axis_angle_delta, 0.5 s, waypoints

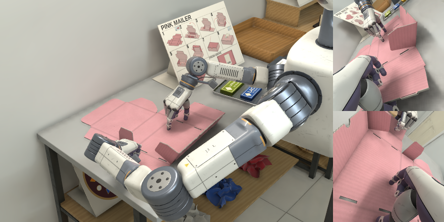R 545 -32 16, 2 0 -100, 18 98 1, 52, tips 11 1 124, 13 91 125, 6 44 73, -10 41 65, -21 39 59. L 520 265 18, 4 -21 -98, -17 96 -22, 29, tips 16 -16 107, 16 -77 108, 6 -44 75, -10 -40 66, -21 -39 60. Base. Camera -240 1121 967, 49 -68 -54, -81 -59 0

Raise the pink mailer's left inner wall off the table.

right position: -0.3 -0.4 -2.6; rotation: -0.07 0.89 0.46 1.1; thumb: 0.4 0.0 0.1; index: 0.2 0.2 0.1; middle: 0.0 0.0 -0.1; ring: 0.0 0.0 -0.2; little: 0.1 0.0 -0.1
left position: 0.3 -4.5 2.5; rotation: 0.95 0.30 -0.06 1.0; gripper: 2.9; thumb: 0.0 0.0 -0.1; index: 0.0 0.0 0.0; middle: 0.0 0.1 0.1; ring: 0.0 0.0 0.1; little: 0.1 0.0 -0.1
base: 0.0 0.1 0.0
